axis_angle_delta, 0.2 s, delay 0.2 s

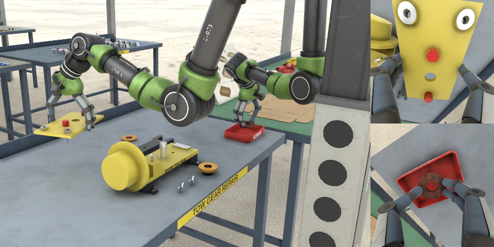R 332 -408 67, 0 0 -100, 35 94 0, 39, tips 0 -28 143, 12 28 147, -12 28 146. L 607 233 178, 0 0 -100, 95 31 0, 104, tips 0 59 145, 12 -62 147, -12 -62 147. Base. Camera -292 1001 565, 52 -79 -32, -84 -55 2

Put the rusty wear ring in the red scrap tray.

right position: 0.7 -0.3 -3.0; gripper: 2.5; thumb: 0.0 4.1 -2.1; index: 0.0 -3.7 -1.6; middle: 0.0 -3.6 -1.6
left position: 0.0 0.0 0.5; rotation: -0.95 -0.32 0.00 0.1; gripper: 9.0; thumb: 0.0 -5.8 -1.1; index: 0.0 4.8 -0.4; middle: 0.0 4.7 -0.4
base: 0.0 0.0 0.0
